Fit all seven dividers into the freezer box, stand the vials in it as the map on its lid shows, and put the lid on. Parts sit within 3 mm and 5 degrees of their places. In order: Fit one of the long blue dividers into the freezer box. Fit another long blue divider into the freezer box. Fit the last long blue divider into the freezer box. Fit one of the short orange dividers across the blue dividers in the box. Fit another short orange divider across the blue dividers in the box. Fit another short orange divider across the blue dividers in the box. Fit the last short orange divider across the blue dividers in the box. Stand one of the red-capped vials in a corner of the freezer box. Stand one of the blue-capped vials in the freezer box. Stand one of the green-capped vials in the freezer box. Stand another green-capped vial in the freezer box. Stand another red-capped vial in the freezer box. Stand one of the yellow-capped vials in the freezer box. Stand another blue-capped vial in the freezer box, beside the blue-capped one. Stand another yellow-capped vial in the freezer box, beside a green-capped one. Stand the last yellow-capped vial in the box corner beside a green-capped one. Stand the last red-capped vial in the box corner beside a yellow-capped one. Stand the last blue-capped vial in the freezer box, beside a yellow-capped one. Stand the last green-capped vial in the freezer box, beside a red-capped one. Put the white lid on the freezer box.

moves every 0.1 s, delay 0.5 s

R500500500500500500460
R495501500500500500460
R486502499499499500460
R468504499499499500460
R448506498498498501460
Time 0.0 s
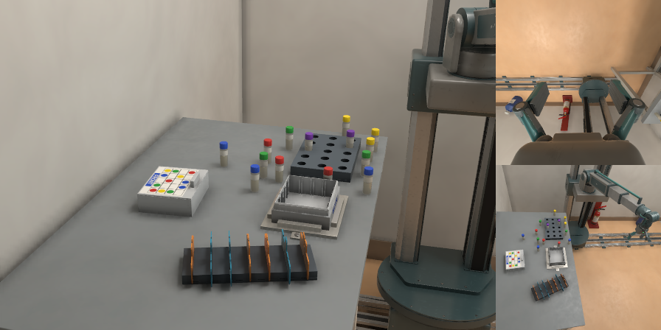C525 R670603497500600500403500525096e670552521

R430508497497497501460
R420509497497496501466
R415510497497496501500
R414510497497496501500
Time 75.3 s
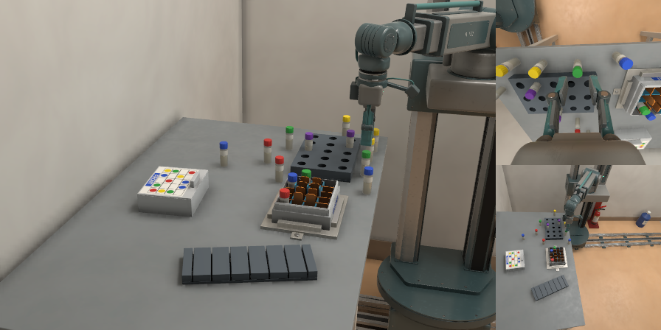C525 R570633582500600500473500404036e588578599

R500514500
R499512500
R499510500
R500510500
R500508500
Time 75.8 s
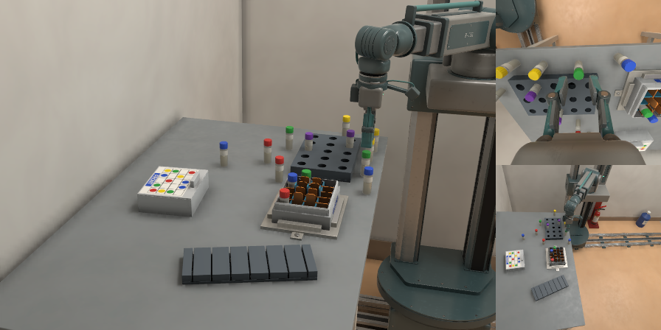C525 R570634582500600500473500404036e588579599

hold
hold
R500500500500500500478
hold
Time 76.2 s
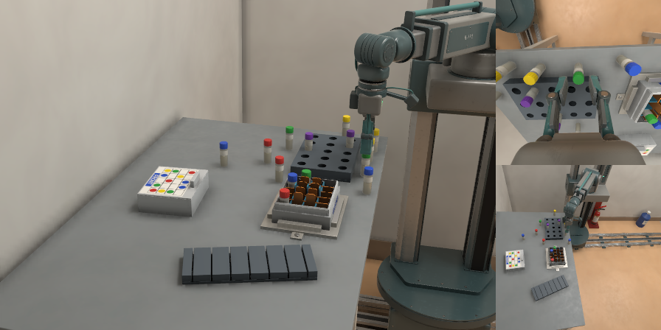C525 R570638582500600500472500404036e588583599

hold
hold
hold
hold
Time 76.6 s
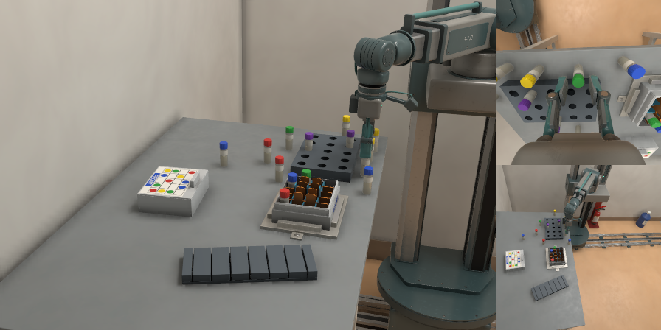C525 R570640582500600500472500404036e588584599

hold
hold
R500491500
R500479500
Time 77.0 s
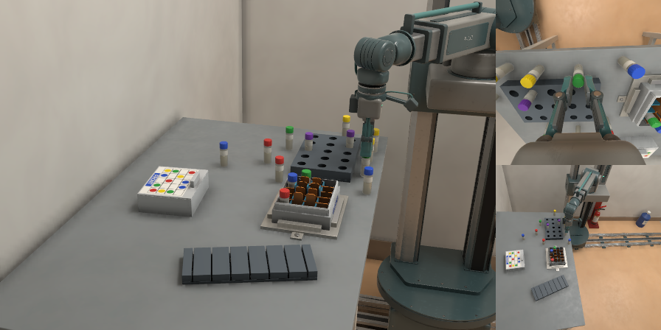C525 R570640582500600500473500404019e588584599

R499459499
R497445496
R488448483
R478460468
R465478450
R456490437
R451497430
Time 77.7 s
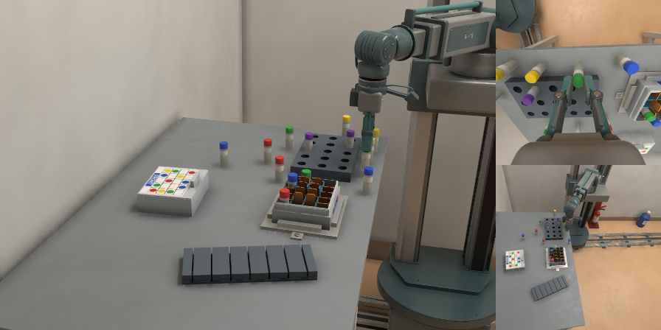C525 R570635582500600500472500404019e588580599

R449500427
R448500427
R449500427
R450500429
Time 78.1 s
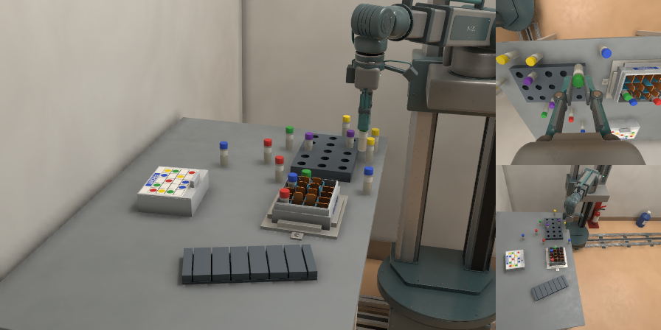C525 R565620573500600500472500404019e582567591

R453500434
R462500447
R473500462
R486500479
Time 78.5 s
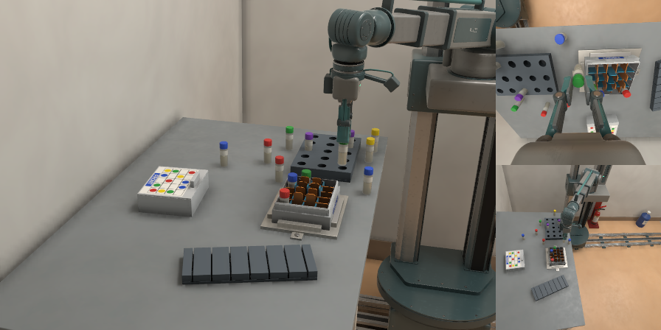C525 R549619549500600501472501404019e565566567

hold
hold
R500500500
hold
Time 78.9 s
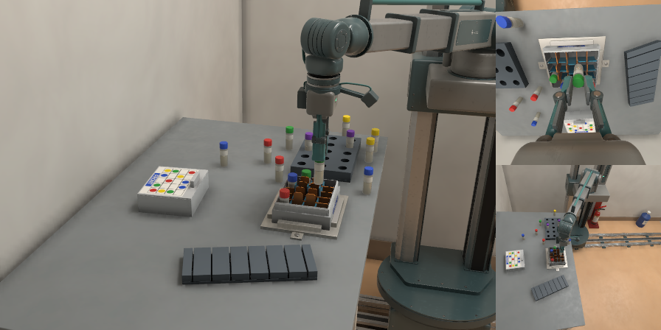C525 R534619527500600501473501404019e550565545

hold
R500505500
R499511500
R499522500
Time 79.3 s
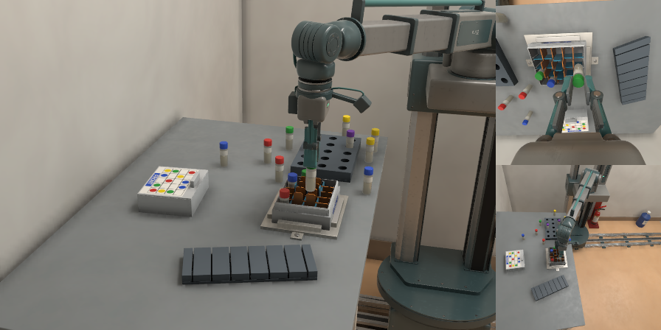C525 R530619521500600500472500404019e546565540

R499531501
R500537501
R500538500
R501531500
R500522500500500500510
R500512500500500500508
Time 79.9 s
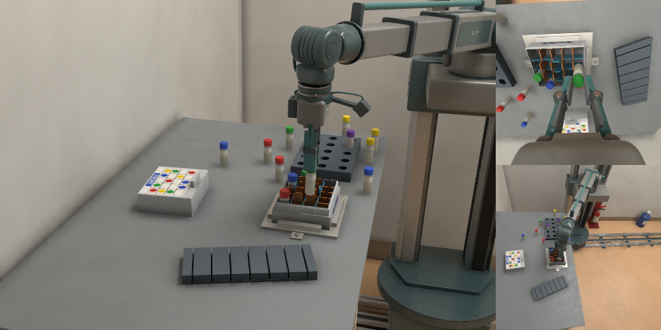C525 R530622521500600500472500404019e546568540

hold
R500501500
hold
hold
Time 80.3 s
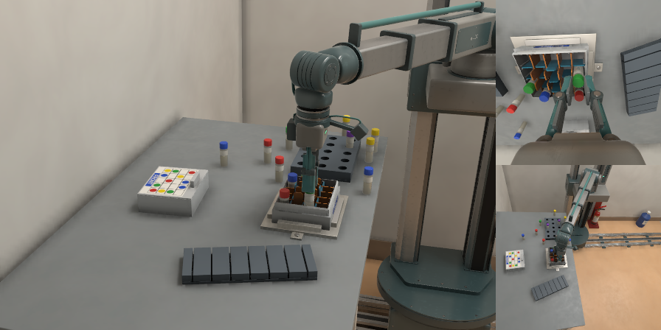C525 R530634522500600500473500404019e546579540

R500492500
R500485500500500500509
R499479504
R498479510
R495484527
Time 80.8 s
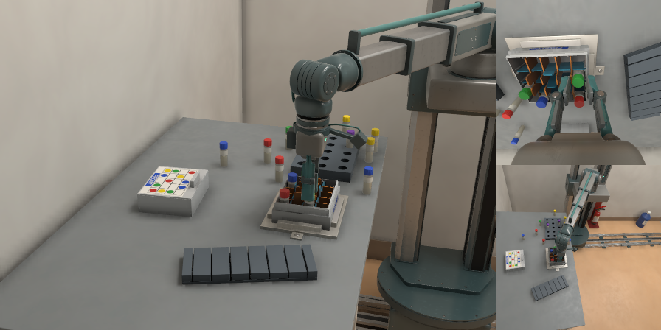C525 R530637522500600500473500404027e546581540

R491490544
R487495562
R485497573
R484499578
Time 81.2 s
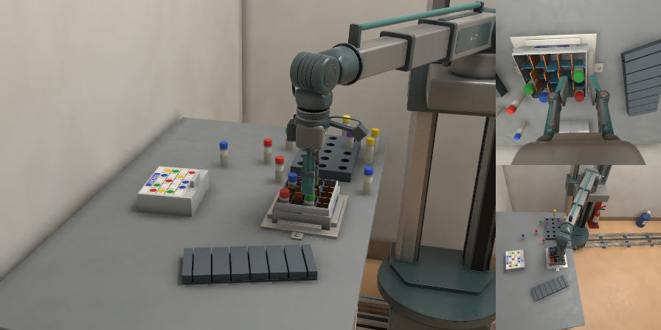C525 R530632522500600500473500404036e546578540

R484501579
R485505576
R486508569
R490512552
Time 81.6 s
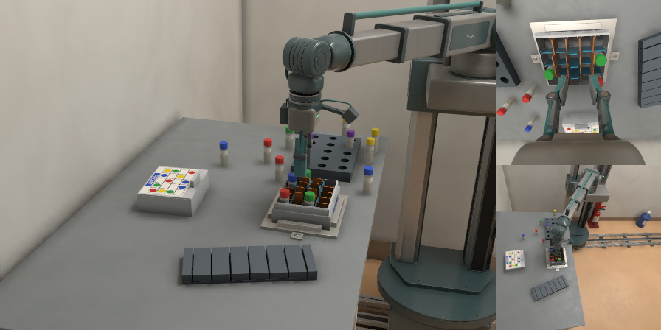C525 R526629537500600500472500404036e544574551

R493513534
R497511517
R498506507
hold
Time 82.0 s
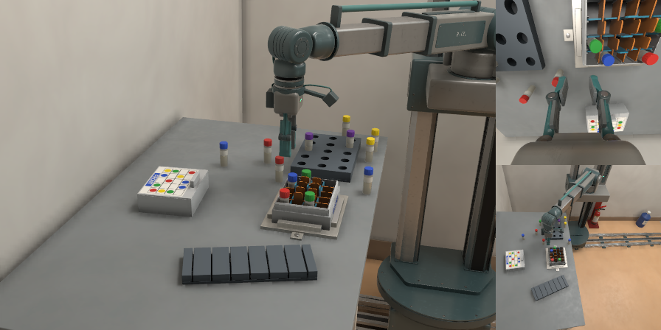C525 R521630562500600500472500404036e540574575

hold
hold
R500506500
R500512500
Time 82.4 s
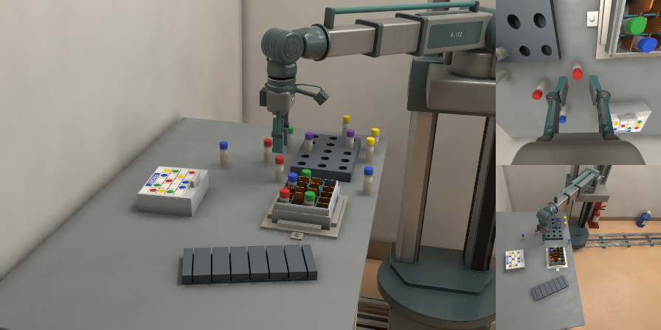C525 R518633574500600500473500404036e538578587

R500514500
R500512500
R500510500
R500510500
R500508500
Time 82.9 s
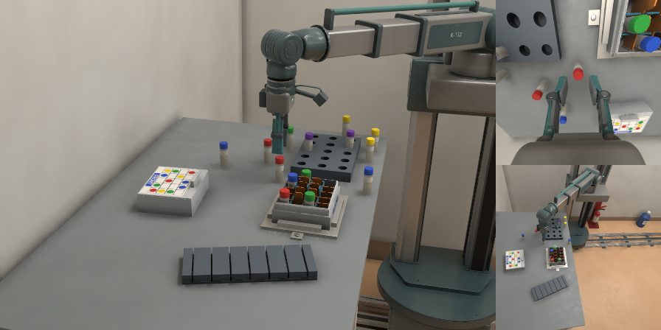C525 R518634574500600500473500404036e538579588

hold
hold
R500500500500500500478
hold
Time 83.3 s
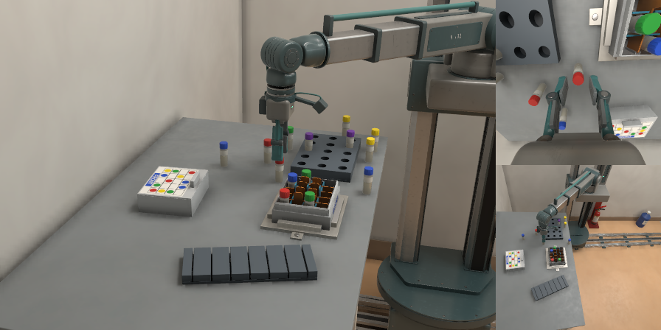C525 R518639574500600500473500404036e538582588

hold
hold
hold
hold
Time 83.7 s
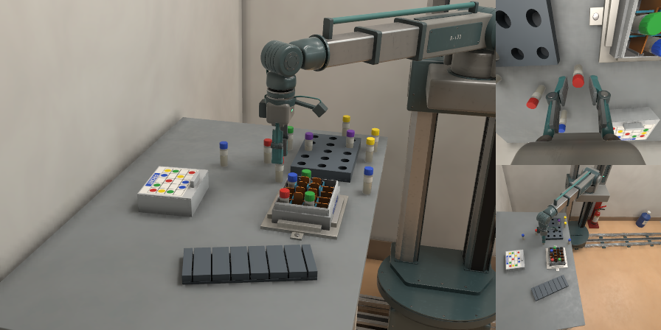C525 R518640574500600500473500404036e538584588

hold
hold
R500491500
R500479500
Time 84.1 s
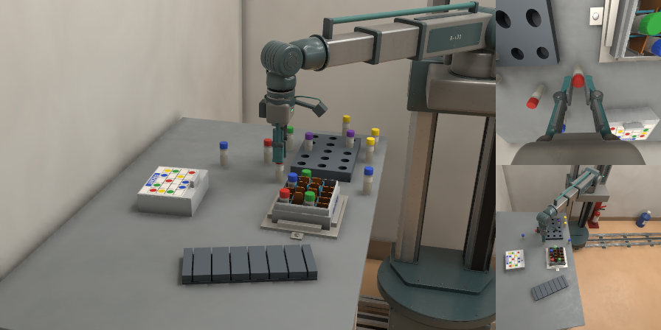C525 R518640574500600500473500404019e538584588

R500459499
R502445495
R507447481
R514460463
R521478443
R526491428
R529497422
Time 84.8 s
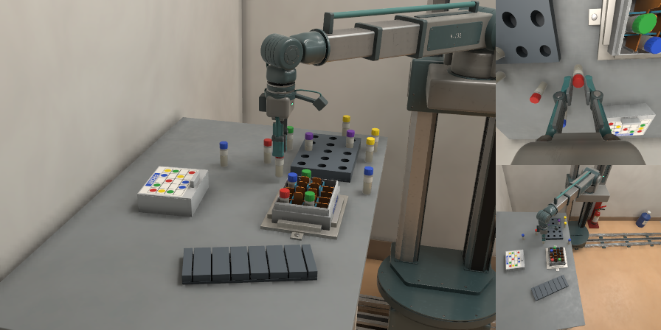C525 R518635574500600500473500404019e538579588

R529500424
R524500439
R517500456
R509500476
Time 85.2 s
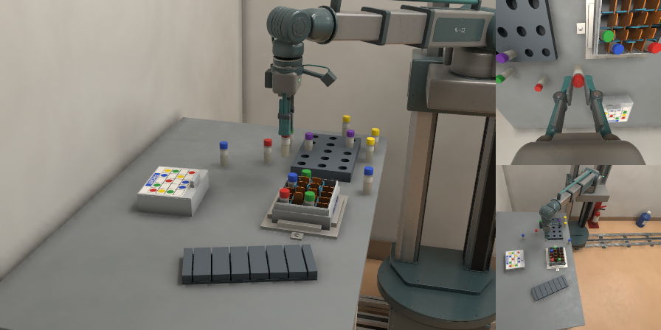C525 R522620564500600500473500404019e541566579

hold
hold
hold
R500500500
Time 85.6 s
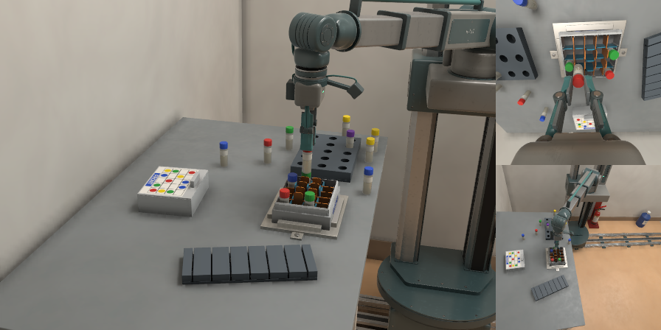C525 R531619540500600501473501404019e549566557

hold
R500503500
R499508500
R499517500
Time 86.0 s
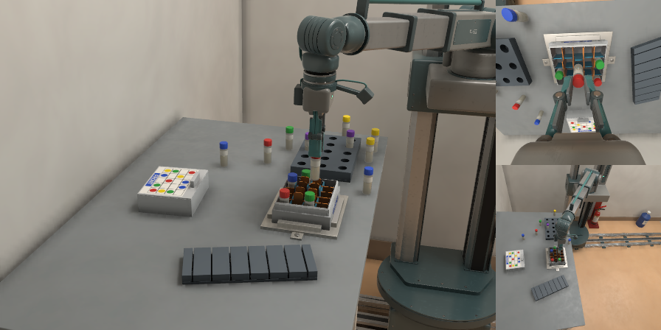C525 R534619534500600500472500404019e551566552

R499527500
R500535500
R500538500
R500535500
R500526500
R500516500500500500510
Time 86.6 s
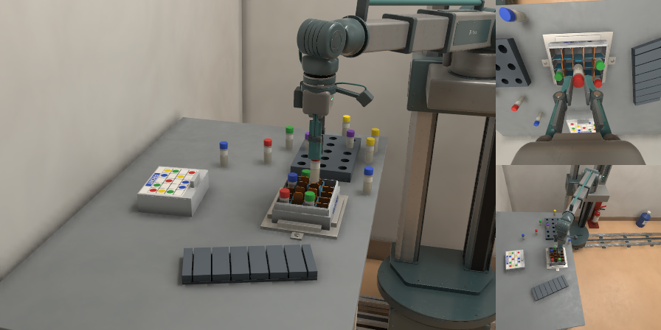C525 R534621534500600500473500404019e550567552

R500507500500500500508
hold
hold
hold
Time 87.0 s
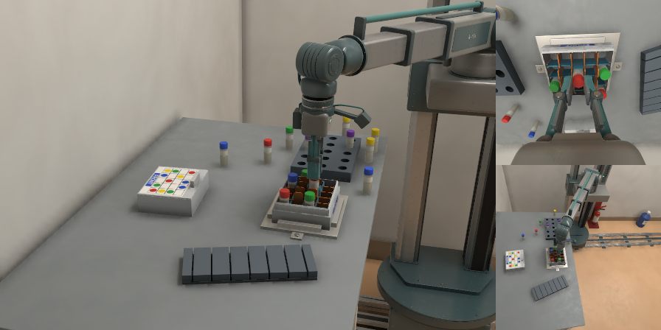C525 R534633534500600500473500404019e550578552

hold
hold
hold
R500492500
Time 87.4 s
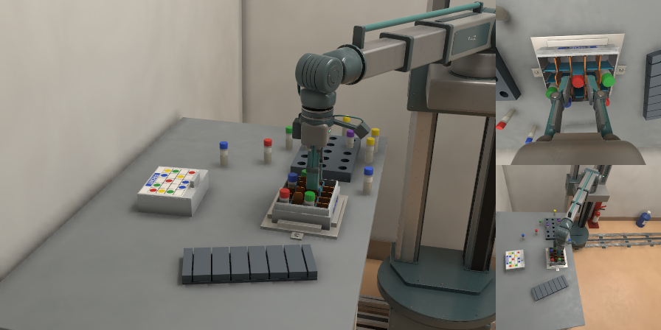C525 R534637534500600500473500404027e550581552

R500484501500500500509
R502480508
R504482519
R507488539
R511493559
R514496575
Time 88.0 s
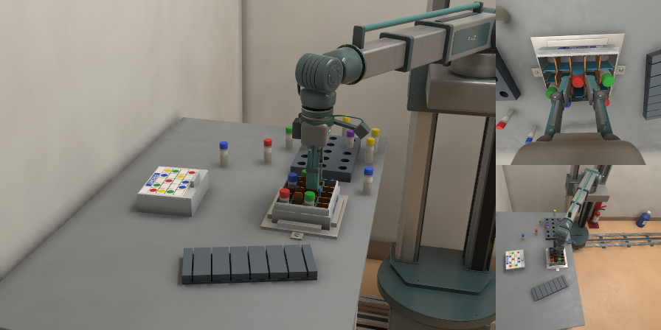C525 R534637534500600500473500404027e550581552

R516498584
R516499587
R516500587
R516500587
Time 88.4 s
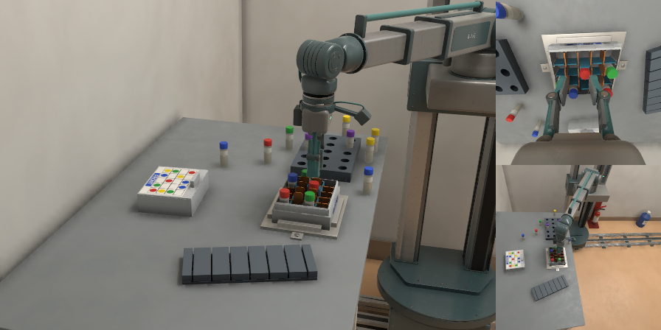C525 R534631539500600500473500404036e552576557

R516501587
R516503585
R515505579
R512508562
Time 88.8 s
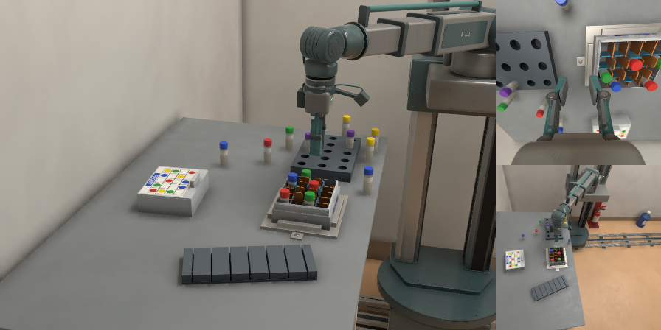C525 R538630565500600500473500404036e557575581

R508510542
R504508522
hold
hold
